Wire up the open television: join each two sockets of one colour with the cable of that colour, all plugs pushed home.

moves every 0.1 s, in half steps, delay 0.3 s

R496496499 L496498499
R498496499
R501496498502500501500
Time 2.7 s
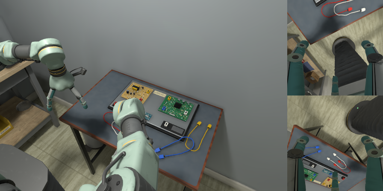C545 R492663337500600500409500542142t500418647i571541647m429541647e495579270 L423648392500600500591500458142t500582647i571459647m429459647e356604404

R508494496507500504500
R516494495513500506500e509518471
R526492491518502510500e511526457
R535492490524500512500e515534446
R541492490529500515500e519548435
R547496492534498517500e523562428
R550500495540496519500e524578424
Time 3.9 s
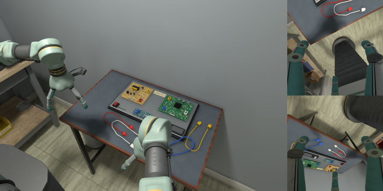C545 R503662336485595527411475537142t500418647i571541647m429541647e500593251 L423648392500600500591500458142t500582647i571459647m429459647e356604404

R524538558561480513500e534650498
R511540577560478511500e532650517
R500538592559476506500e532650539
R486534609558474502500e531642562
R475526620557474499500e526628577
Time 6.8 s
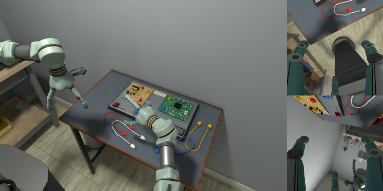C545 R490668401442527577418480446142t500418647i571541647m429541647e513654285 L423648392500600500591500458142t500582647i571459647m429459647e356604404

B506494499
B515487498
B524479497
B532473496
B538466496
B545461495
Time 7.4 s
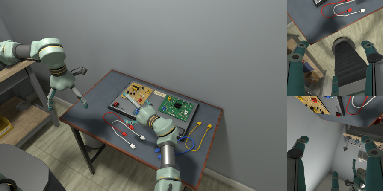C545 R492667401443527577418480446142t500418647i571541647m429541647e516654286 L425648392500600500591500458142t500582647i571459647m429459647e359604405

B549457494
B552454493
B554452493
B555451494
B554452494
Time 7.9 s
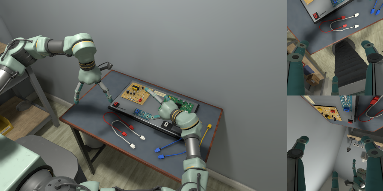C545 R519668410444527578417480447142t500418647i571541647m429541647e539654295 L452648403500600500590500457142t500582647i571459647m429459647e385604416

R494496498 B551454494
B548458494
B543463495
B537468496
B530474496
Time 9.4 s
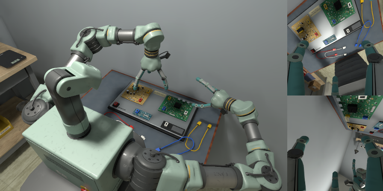C545 R578667427447527580415480451142t500418647i571541647m429541647e595654311 L511648422500600500588500453142t500582647i571459647m429459647e445604439

hold
hold
hold
hold
hold
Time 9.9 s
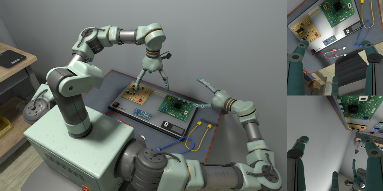C545 R579668427447527580415480451142t500418647i571541647m429541647e595654311 L512648423500600500588500453142t500582647i571459647m429459647e445604439

R496502499 L496504499
R496514499e500520506 L496514499e503520499
R494532498e500538506 L494532498e503538499
R496552499e500558506 L496552499e504556499
R498566499e498568506 L496568499e504568501
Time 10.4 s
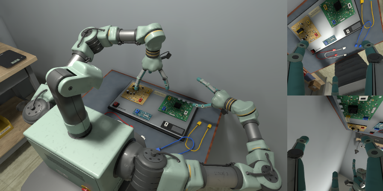C545 R579668428447527580415480451142t500418647i571541647m429541647e595654311 L512648423500600500588500453142t500582647i571459647m429459647e445604439

R498566499e498568506 L498568499e504568501
R496566499e498566506 L496566499e504568501
R496556499e500562506 L496558499e503562499
R496556499e500564506 L496558499e503562499
R496556499e500564506 L496560499e504564499
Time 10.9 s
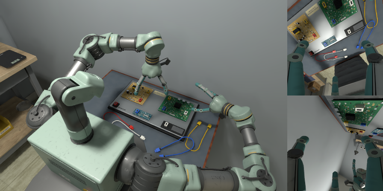C545 R579678427447527580415480451142t500418647i571541647m429541647e595663311 L512658423500600500588500453142t500582647i571459647m429459647e445614439

R496556499e500564506 L496556499e504562499
R496546499e500558506 L496546499e503554497
R496528499e500542506 L497528497e504536495
hold
hold
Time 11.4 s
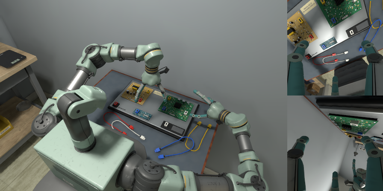C545 R579690427447527580415480451142t500418647i571541647m429541647e595675311 L512670423500600500588500453142t500582647i571459647m429459647e445626440

L496498499
hold
hold
hold
L494500505499496497500
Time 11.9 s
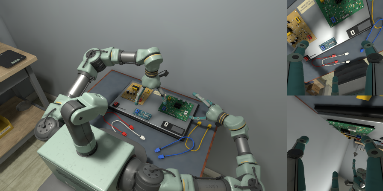C545 R579693427447527580415480451142t500418647i571541647m429541647e595680311 L512674422500600500588500453142t500582647i571459647m429459647e445630439

L488500513497488497500
L478500524496478492500
L467500538493466489500e450518526
L455502549490454486500e429520532
L445504560485442483500e411524537
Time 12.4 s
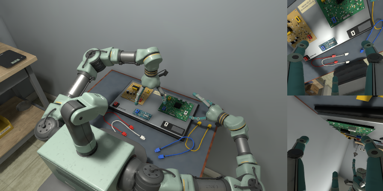C545 R579694427447527580415480451142t500418647i571541647m429541647e595680311 L511674424501600499590499456142t500582647i571459647m429459647e444630440

L432506569481432481500e394532538
L421508576477422480500e377538537
L410510578475414479500e362544532
L400512577471406478500e352548524
L393512573469402480500e343550513
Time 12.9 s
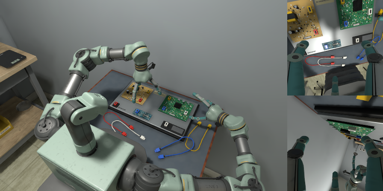C545 R579694427447527580415480451142t500418647i571541647m429541647e595680311 L503675434512599493599487488142t500582647i571459647m429459647e430634445

L386514569465400478500e340552502
L384512562462400480500e342550490
L384512554462402480500e345548478
L387510544462406482500e355544469
L392510535463412484500e367542462
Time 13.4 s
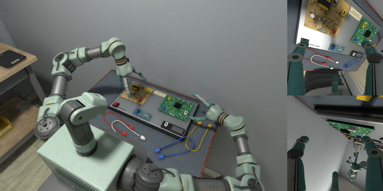C545 R579694427447527580415480451142t500418647i571541647m429541647e595680311 L485677448532594487584478550142t500582647i571459647m429459647e402643450

L400508529465420485500e383536459
L411508522469430486500e398532457
L424506516473442487500e413522458
L438504510478454491500
L456500505483466493500
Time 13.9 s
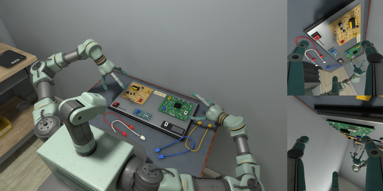C545 R579694427447527580415480451142t500418647i571541647m429541647e595680311 L465679456550586490538489592142t500582647i571459647m429459647e374651444

L472498502
L485498500494490498500
hold
hold
hold
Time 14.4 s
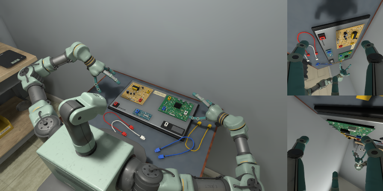C545 R579694427447527580415480451142t500418647i571541647m429541647e595680311 L455680458557582494511499599142t500582647i571459647m429459647e360655437

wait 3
L499496496
hold
hold
L499496497
hold
hold
R501498498502498494500t500507500i494497500m506497500 Lt500493500i494503500m506503500
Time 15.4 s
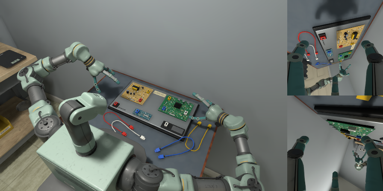C545 R579694428447527580415480451142t500418647i571541647m429541647e595680311 L455680458557582494511500599142t500582647i571459647m429459647e359655437

R503498497501496490500t500512500i490494500m510494500 Lt500488500i489506500m511506500
R506496495503494478500t500511500i490494500m510494500 Lt500489500i490506500m510506500
R508496494503490470500t500509499i491495499m509495499 Lt500491500i491506500m509506500
R511496491505486458500t500506500i491495500m509495500 Lt500494500i491506500m509506500
R516494490506482447500t500505500i490495500m510495500 Lt500495500i490506500m510506500
R518496489505478439500t500505500i490494500m510494500 Lt500495500i490505500m510505500
R521494488506474435500t500507500i490494500m510494500 Lt500493500i490505500m510505500
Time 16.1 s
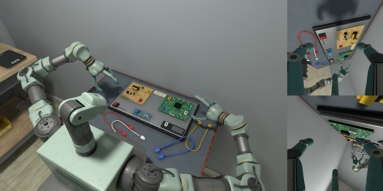C545 R579694427447531579415488448122t500431647i559534647m441534647e595679311 L455680458557582494511500599122t500569647i560466647m440466647e359655437

R521496488504470434500t500508500i490494500m510494500 Lt500492500i490505500m510505500
R521496488504466434500t500508500i490494500m510494500 Lt500492500i490506500m510506500
R519496487504464436500t500508500i490494500m510494500 Lt500492500i490506500m510506500
R521494488504462436500t500508500i490494500m510494500 Lt500492500i490506500m510506500
R521494488503460438500t500509500i489494500m510494500 Lt500491500i489506500m511506500
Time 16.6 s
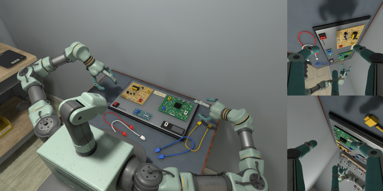C545 R583694425451547573425521437093t500441647i545526647m455526647e596673314 L455680458557582494511500599093t500559647i545474647m455474647e359655437

R520494490502458440500t500510500i489494500m511494500 Lt500491500i489506500m511506500
R520496490502456442500t500512500i489494500m511494500 Lt500488500i489506500m511506500
R518496489499454443500t500512500i495497500m505497500 Lt500488500i495503500m505503500
R519496487499452445500t500512500i495497500m505497500 Lt500487500i495503500m505503500
R519494487496450446500t500512500 Lt500487500
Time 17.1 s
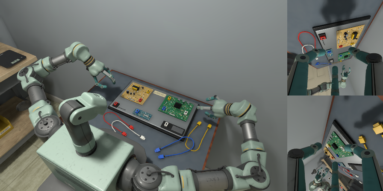C545 R587694423456563564454546424065t500452647i532518647m468519647e596667318 L455680458557582494511500599065t500548647i532481647m468481647e359655437

R518496489495448448500t500510497i485491494m515491494 Lt500489497i485509494m515509494
R518498491495446448500t500503500i499499500m501499500 Lt500497500i499501500m501501500
R515502492494444452500t500509497i490494495m510494495 Lt500499500
R513504493494444454500t500500501i507504502m494504502 Lt500500501
R508508494491442455500t500500501i505503502
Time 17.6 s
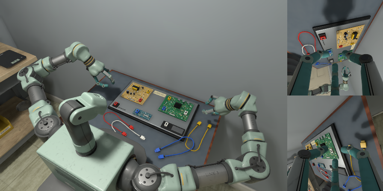C545 R592694421465579550503554416035t500472646i521512646m479512646e596660324 L455680458557582494511500599034t500527647i521488646m479488646e359655437

R506512495491442457500m493504503
R501516498488440458500
R498518499487438462500
R497520501484436465500 L499498497502498501500
R498520499483436467500
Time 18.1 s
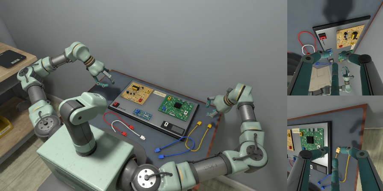C545 R594696420475589537544545422032t500475646i520512646m480512646e594654330 L455680458557582494511500599035t500526646i522487647m478487647e359655437

R497522501482436469500
R498522499482436471500 L498496499
R498524499481438475500
R498528499480442477500
R498528499483450482500
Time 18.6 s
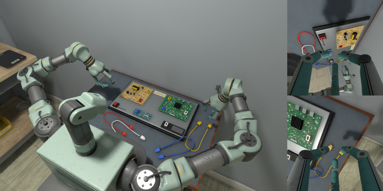C545 R595700419486597520580523445035t500474647i522513647m478513647e591649339 L454680458557582494510500599035t500526646i522487647m478487647e359655436

R498528499486460485500
R498526499490470491500
R497522497494482494500
R499516497497490497500
hold
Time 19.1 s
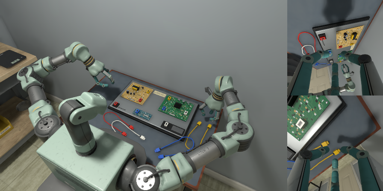C545 R595706419497600503598503481035t500474647i522513647m478513647e588647347 L454680458557582495510500600035t500526646i522487647m478487647e359654436

hold
R499498497
hold
hold
hold
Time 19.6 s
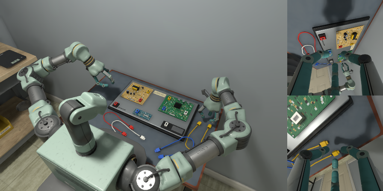C545 R595710419500600500599500489035t500474647i522513647m478513647e587648349 L454680458557582495510500600035t500526646i522487647m478487647e359654436

hold
R501498496
R503498497
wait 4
R502502494
R505506491
R512516483
R515524478
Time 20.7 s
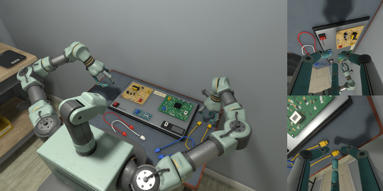C545 R595710419500600500599500489035t500474647i522513647m478513647e587648348 L454680458557582495510500600035t500526646i522487647m478487647e359654436

R519532473
R519538473
R516540476
R512540481
R506534487
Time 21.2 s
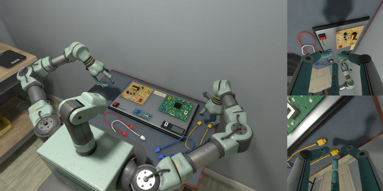C545 R597712417500600500599500489035t500474647i522513647m478513647e588649346 L454680458557582495510500600035t500526646i522487647m478487647e359654436

R504528493
R501516496
hold
R499504497
Ri501501500
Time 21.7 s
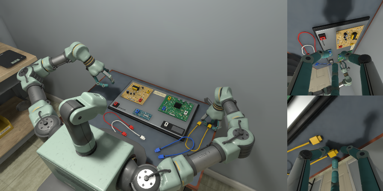C545 R600721414500600500599500489035t500474647i522513647m478513647e590654343 L454680458557582495510500600035t500526646i522487647m478487647e359654436

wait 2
Rt500505500i496498500m504498500
R499502497
Rt500505500
Rt500505500i496497500m504498500
Rt500505500i496497500m504498500
